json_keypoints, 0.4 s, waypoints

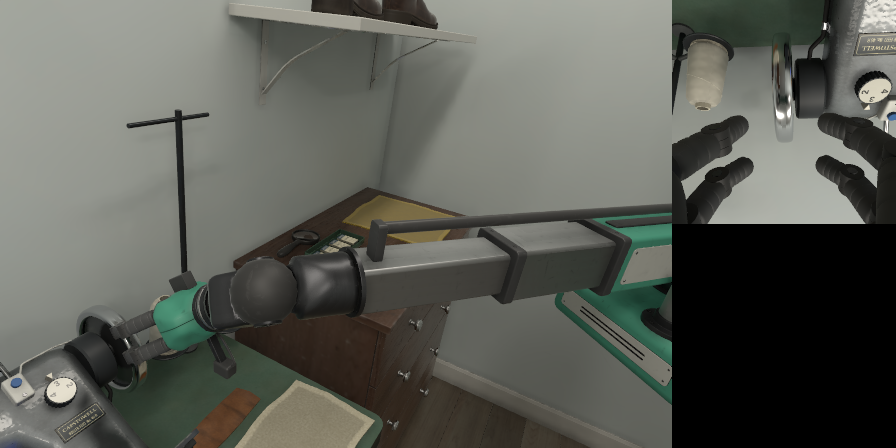R 101 967 165, 58 56 -59, -70 72 0, 50, tips 18 -33 146, 18 33 146, -18 33 147, -18 -33 147. Camera -445 887 583, 87 -28 -41, -26 -96 11
{"arm": {"points": [32.0, 899.4, 235.7, 125.7, 941.9, 164.7, 76.9, 992.1, 164.8], "thumb": [18.1, -33.2, 146.1], "index": [18.4, 32.8, 146.4], "middle": [-18.4, 32.6, 146.6], "ring": [-18.4, -32.7, 146.7]}}

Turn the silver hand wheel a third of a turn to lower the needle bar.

{"arm": {"points": [13.2, 881.4, 239.4, 108.3, 925.2, 171.0, 59.4, 975.4, 171.1], "thumb": [18.1, -33.3, 146.1], "index": [18.4, 32.9, 146.3], "middle": [-18.4, 33.0, 146.4], "ring": [-18.4, -33.1, 146.5]}}
